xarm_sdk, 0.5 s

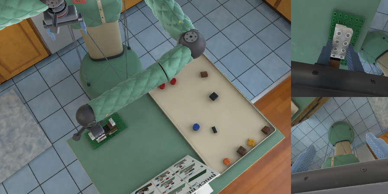R 490 -83 449, 0 0 -100, 0 -100 0, 110. L 783 -84 106, 0 0 -100, -92 -39 0, 31. Camera 1204 79 1335, -40 7 -91, 22 97 -3
right.set_servo_cartesian([489.7, -83.2, 449.4, -180.0, -0.3, 0.0])
right.set_gripper_position(850)
left.set_servo_cartesian([783.4, -83.8, 105.8, 179.9, 0.0, -66.9])
left.set_gripper_position(236)

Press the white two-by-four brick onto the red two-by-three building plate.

right.set_servo_cartesian([489.7, -83.2, 449.4, -180.1, -0.3, 0.0])
left.set_servo_cartesian([784.4, -84.5, 101.1, 179.9, 0.0, -66.9])
left.set_gripper_position(162)
